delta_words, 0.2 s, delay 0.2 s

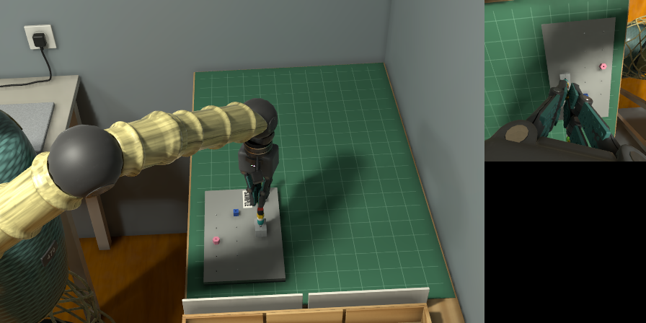R -8 1176 1168, 0 100 0, -94 0 34, 7. Camera 1315, -3 67 74, 100 4 0

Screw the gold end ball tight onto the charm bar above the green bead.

R right 0 ccw 9 open 12
